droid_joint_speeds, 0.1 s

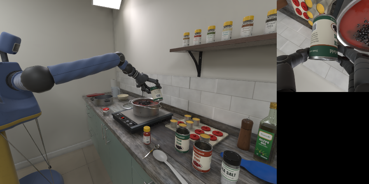R joints 75 108 -63 93 -54 -20 -12, 550 -1092 283, 57 -55 -60, 33 83 -45, 63, tips 0 -42 176, 15 45 178, -15 41 178. Torso joints 664. Base. Camera -324 -1437 468, 85 48 -22, 49 -87 -3

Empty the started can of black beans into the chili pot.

[-0.20, 0.01, 0.04, 0.01, 0.17, -0.01, -1.04, 0.68, 0.000, 0.000, 0.000, 0.000, 0.000, 0.000, 0.000, 0.000, 0.000, 0.007, 0.000, 0.000, 0.00]
